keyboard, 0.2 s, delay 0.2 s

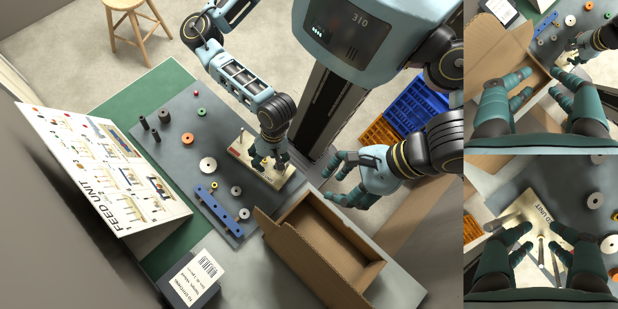R 111 777 314, 3 99 -14, -98 0 -20, 25, tips 19 -20 131, 19 21 131, -19 21 131, -19 -21 131. L 210 549 173, -43 90 1, 1 0 100, 26, tips 19 21 131, 19 -21 131, -19 -21 131, -19 21 131. Base. Camera 847, 1 92 40, 100 -1 0

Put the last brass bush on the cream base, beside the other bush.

R> a22 r31 w20 k1 e1 L> a18 f17 w7 i1 q15 l1 x1
